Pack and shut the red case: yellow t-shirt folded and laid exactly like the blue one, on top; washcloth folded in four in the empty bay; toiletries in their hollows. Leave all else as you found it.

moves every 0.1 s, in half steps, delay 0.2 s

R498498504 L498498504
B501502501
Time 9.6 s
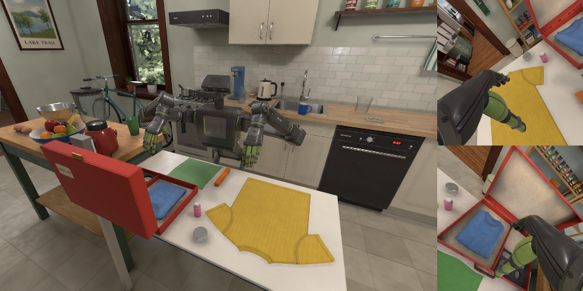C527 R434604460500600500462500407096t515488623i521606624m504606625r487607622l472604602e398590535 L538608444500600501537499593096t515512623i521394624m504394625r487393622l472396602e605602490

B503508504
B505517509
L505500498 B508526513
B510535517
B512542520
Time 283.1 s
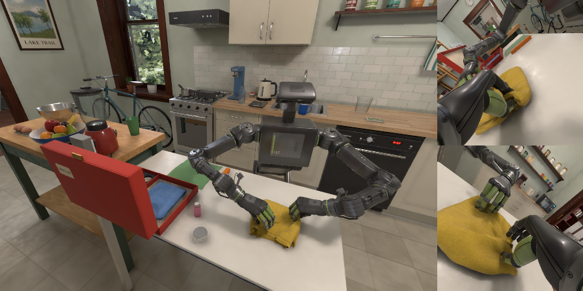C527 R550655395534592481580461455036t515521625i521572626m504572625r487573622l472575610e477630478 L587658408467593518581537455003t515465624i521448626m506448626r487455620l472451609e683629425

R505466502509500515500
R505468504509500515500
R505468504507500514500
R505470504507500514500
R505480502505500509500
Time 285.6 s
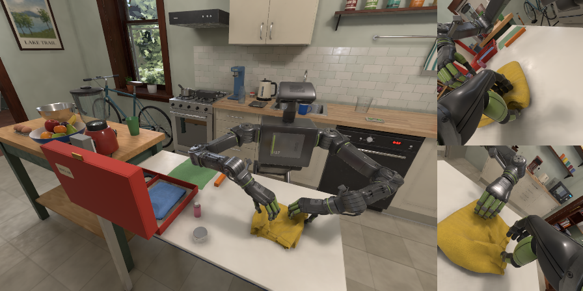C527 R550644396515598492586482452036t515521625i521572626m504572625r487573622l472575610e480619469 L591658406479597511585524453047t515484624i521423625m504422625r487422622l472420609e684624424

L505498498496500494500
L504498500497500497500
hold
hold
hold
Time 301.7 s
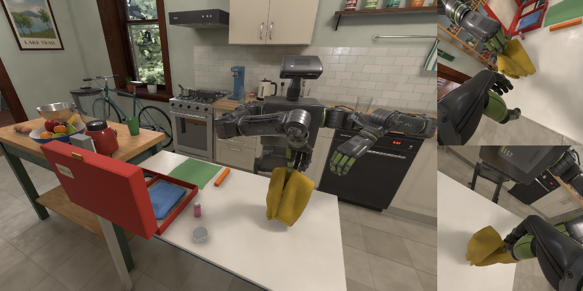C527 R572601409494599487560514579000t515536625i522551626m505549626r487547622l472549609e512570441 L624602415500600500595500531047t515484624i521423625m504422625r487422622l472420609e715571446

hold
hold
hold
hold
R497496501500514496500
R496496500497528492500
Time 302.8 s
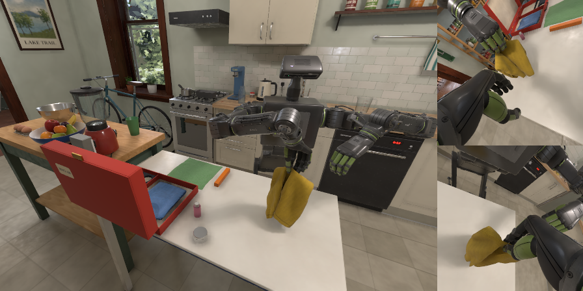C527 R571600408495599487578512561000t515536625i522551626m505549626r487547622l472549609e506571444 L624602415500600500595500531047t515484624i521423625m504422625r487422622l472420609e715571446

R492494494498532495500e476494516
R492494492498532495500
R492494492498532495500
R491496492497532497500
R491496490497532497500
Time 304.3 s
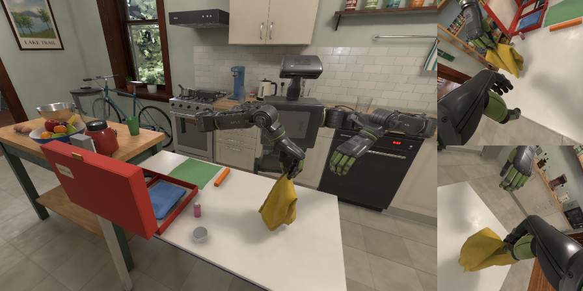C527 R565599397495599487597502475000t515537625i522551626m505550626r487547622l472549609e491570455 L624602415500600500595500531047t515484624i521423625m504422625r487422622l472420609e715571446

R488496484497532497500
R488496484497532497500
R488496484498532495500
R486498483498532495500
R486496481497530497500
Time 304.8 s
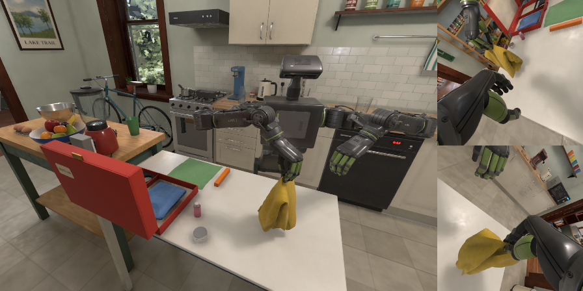C527 R562598392495599487585497447000t514537625i522551626m505550626r487547622l472549609e489569457 L624602415500600500595500531047t515484624i521423625m504422625r487422622l472420609e715571446

R486496481499530497500e503490499
R486498481500532496500e502486501
R487498479498532495500
R485496478497532497500
R485498480497532497500
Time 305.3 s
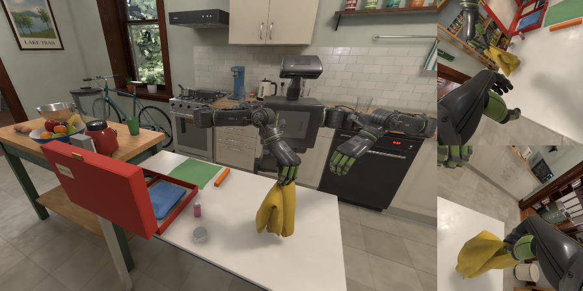C527 R558598386495599487566494425000t514536625i522551626m505550626r487547622l472549609e488567458 L624602415500600500595500531047t515484624i521423625m504422625r487422622l472420609e715571446

R485498478497532497500
R485498478497532497500
R484498478498532495500
R484498478500532496500
R484498476499532497500
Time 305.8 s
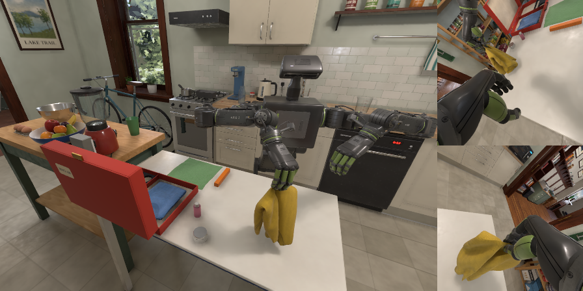C527 R554598379494599486540490409000t514537625i522551626m505550626r487547622l472549609e489566457 L624602415500600500595500531047t515484624i521423625m504422625r487422622l472420609e715571446

R484498476497532497500
R483498475498532495500
R483498475498530495500
R483498475497532497500e520490485
R483500475499532497500
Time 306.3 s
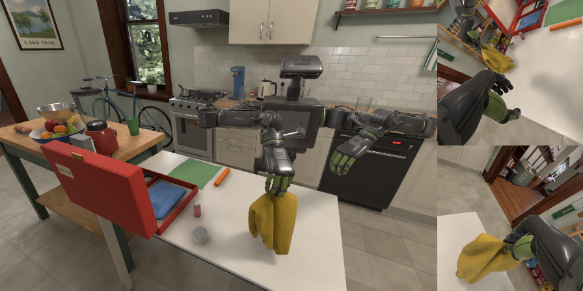C527 R550598372495599487511488401000t513537625i522551626m505550626r487547622l472549609e493565454 L624602415500600500595500531047t515484624i521423625m504422625r487422622l472420609e715571446

R481498474499532497500
R481500474498532495500
R481498474498532495500
R482498472497532497500
R482498472497532497500
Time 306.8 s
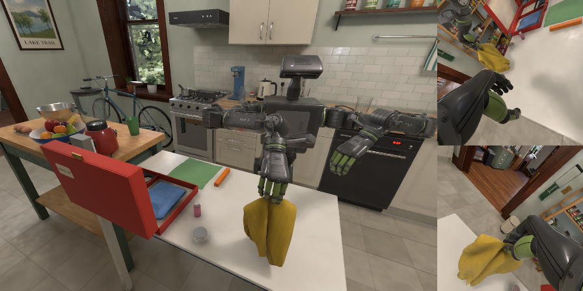C527 R545599364495599487480486403000t513537625i522551626m505550626r487547622l472549609e498564450 L624602415500600500595500531047t515484624i521423625m504422625r487422622l472420609e715571446

R483500475499530497500
R489500486499518497500
R495498496
hold
R498496504
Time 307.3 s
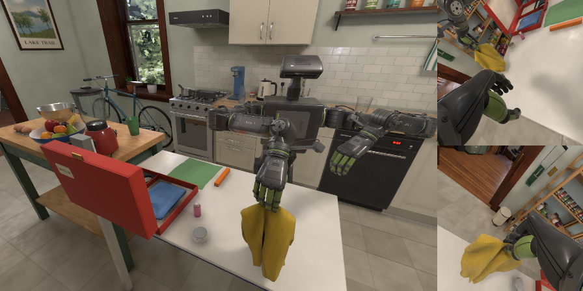C527 R541599358494599487458486410000t513537625i522551626m505551627r487547622l472549609e505564446 L624602415500600500595500531047t515484624i521423625m504422625r487422622l472420609e715571446

hold
hold
hold
hold
hold
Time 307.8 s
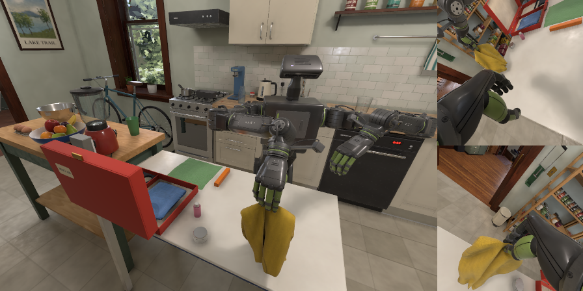C527 R541599358494599487458486410000t513537625i522551626m505551627r487547622l472549609e505564446 L624602415500600500595500531047t515484624i521423625m504422625r487422622l472420609e715571446

hold
hold
hold
hold
hold
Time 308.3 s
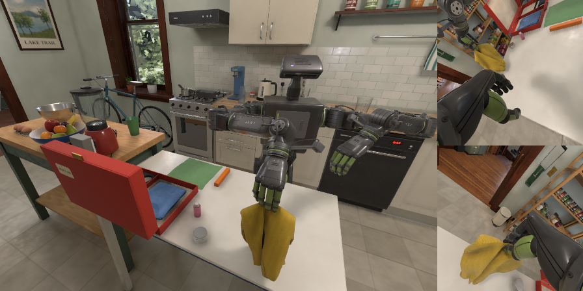C527 R541599358494599487458486410000t513537625i522551626m505551627r487547622l472549609e505564446 L624602415500600500595500531047t515484624i521423625m504422625r487422622l472420609e715571446

hold
hold
hold
hold
hold
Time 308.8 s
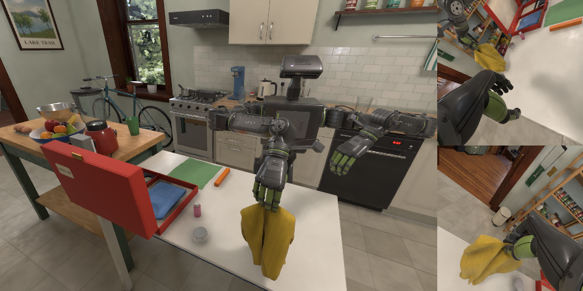C527 R541599358494599487458486410000t513537625i522551626m505551627r487547622l472549609e505564446 L624602415500600500595500531047t515484624i521423625m504422625r487422622l472420609e715571446

hold
hold
hold
hold
hold
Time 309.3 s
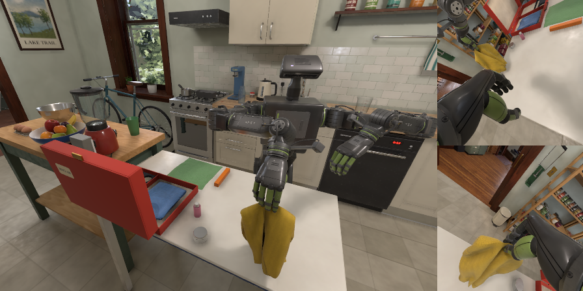C527 R541599358494599487458486410000t513537625i522551626m505551627r487547622l472549609e505564446 L624602415500600500595500531047t515484624i521423625m504422625r487422622l472420609e715571446

R491496490497500503500
R483496475492500503500
R481498470489500504500e510498493
R481498470489500504500
R481494470489500504500
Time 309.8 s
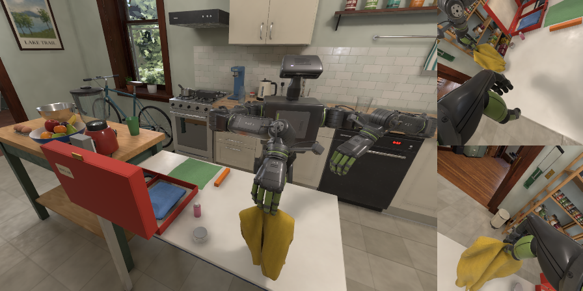C527 R539599354493598484459482411000t513537625i522551626m505551627r487547622l472549609e505564445 L624602415500600500595500531047t515484624i521423625m504422625r487422622l472420609e715571446

R481496470489500504500
R481496470488500503500
R481496470488502503500
R481496470489502504500
R481498470489500504500m501483491
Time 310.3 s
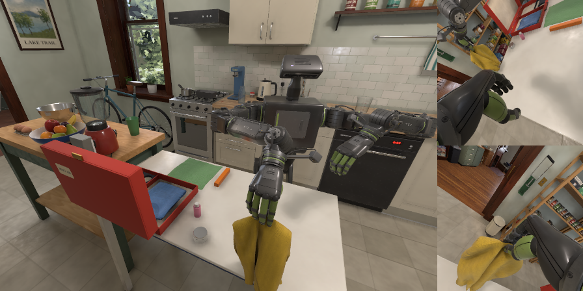C527 R535598345489596475460473413000t513537625i522551626m505551627r487547622l472549609e507565444 L624602415500600500595500531047t515484624i521423625m504422625r487422622l472420609e715571446

R482502470488500503500
R482504472487500505500
R482506472487500505500
R482508472488500503500
R482508472488500503500t509548472
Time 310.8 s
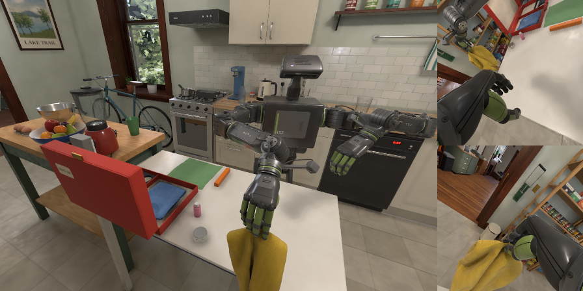C527 R529599335485592464461461417000t512537625i522551626m503550627r487547622l472549609e510568442 L624602415500600500595500531047t515484624i521423625m504422625r487422622l472420609e715571446

R482506472487500505500
R480506471487500505500e517510492
R482508472487500505500
R488518484489500504500
R493532495492502503500
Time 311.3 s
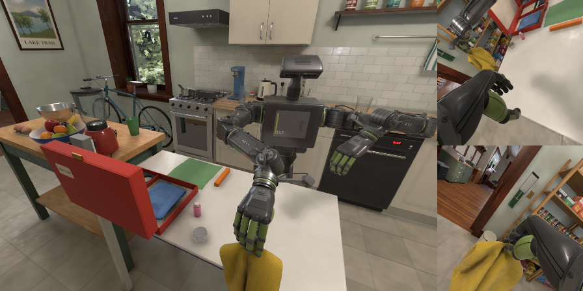C527 R524601326481587454463451421000t512537625i522551626m503551627r487547622l472549609e513572440 L624602415500600500595500531047t515484624i521423625m504422625r487422622l472420609e715571446

R496536500493502501500
R496536500493500501500
R494536499495500502500
R496536500495500502500
R498534504
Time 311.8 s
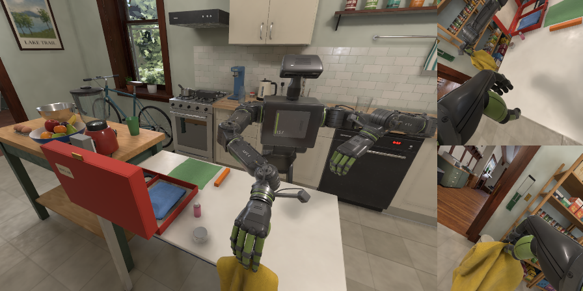C527 R523610324479583448464444425000t512537625i522551626m503551627r487547622l472549609e514577440 L624602415500600500595500531047t515484624i521423625m504422625r487422622l472420609e715570447

R500534509e500514500
R502530510
R502530510
R502530510
R501534512
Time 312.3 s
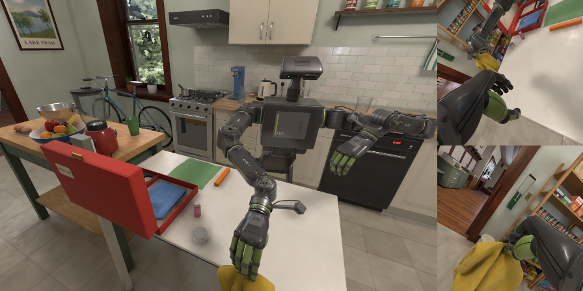C527 R523620325478582447465443426000t512537625i522551626m503551627r487547622l472549609e514583440 L624602415500600500595500531047t515484624i521423625m504422625r487422622l472420609e715571446

R500532511
R500530509
R502532510
R502530510
R500518509
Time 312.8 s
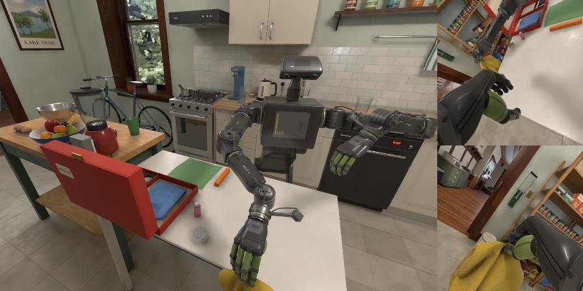C527 R523630327478582447465443426000t512537625i522551626m503551627r487547622l472549609e514588440 L624602415500600500595500531047t515484624i521423625m504422625r487422622l472420609e715571446

hold
hold
hold
hold
hold
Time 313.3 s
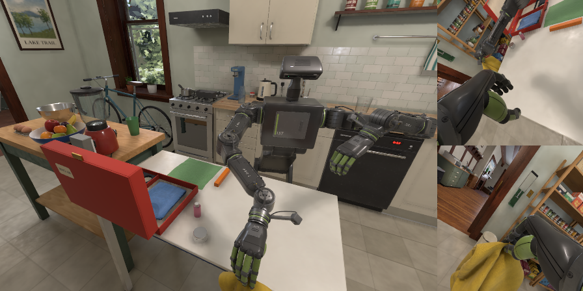C527 R524633327478582447465443426000t512537625i522551626m503551627r487547622l472549609e513590441 L624602415500600500595500531047t515484624i521423625m504422625r487422622l472420609e715571446

hold
R499496502
hold
hold
hold
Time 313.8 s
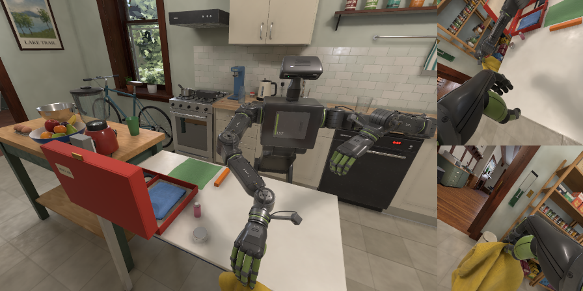C527 R524633327478582447465443426000t512537625i522551626m503551627r487547622l472549609e514590441 L624602415500600500595500531047t515484624i521423625m504422625r487422622l472420609e715571446

hold
hold
hold
hold
hold
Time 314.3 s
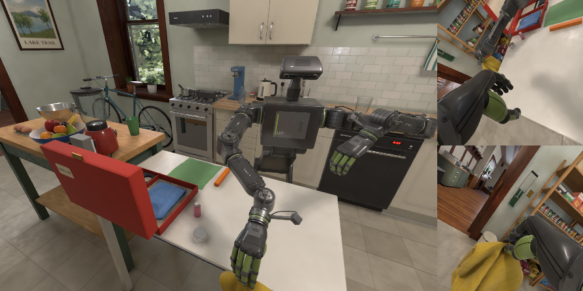C527 R524633327478582447465443426000t512537625i522551626m503551627r487547622l472549609e514590441 L624602415500600500595500531047t515484624i521423625m504422625r487422622l472420609e715571446

hold
hold
hold
hold
hold
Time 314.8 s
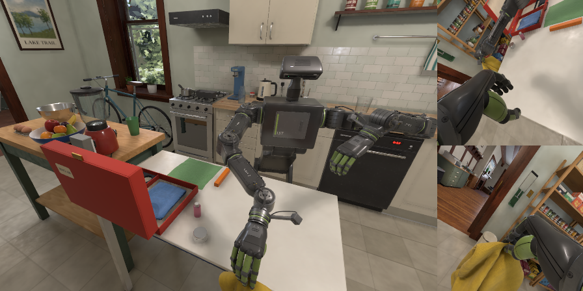C527 R524633327478582447465443426000t512537625i522551626m503551627r487547622l472549609e514590441 L624602415500600500595500531047t515484624i521423625m504422625r487422622l472420609e715571446

hold
hold
hold
hold
R498498504
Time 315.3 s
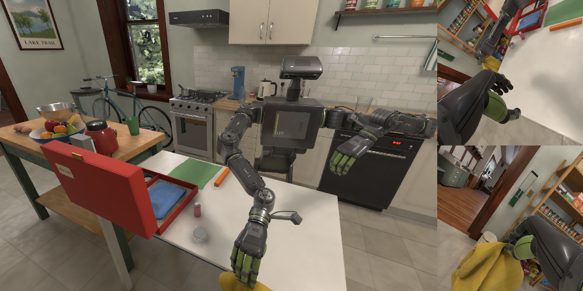C527 R524633327478582447465443426000t512537625i522551626m503551627r487547622l472549609e514590441 L624602415500600500595500531047t515484624i521423625m504422625r487422622l472420609e715571446

R501506512
R505512518497500501500e493504506
R506516520e493506506
R508518521497500501500e497508503
R506520520
R506516520498500499500
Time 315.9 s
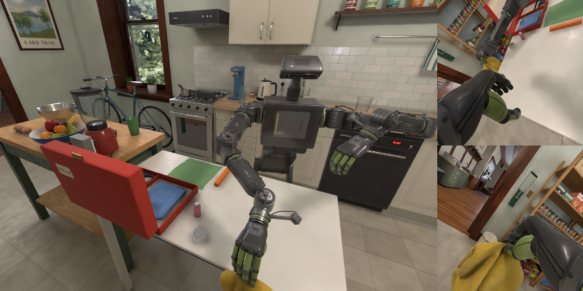C527 R525635330478581446465442427000t512537625i522551626m503551627r487547622l472549609e512591442 L624602415500600500595500531047t515484624i521423625m504422625r487422622l472420609e715571446

R506516520498500499500
R506516520497500501500
R506516520
R506518520497500501500
R506518520
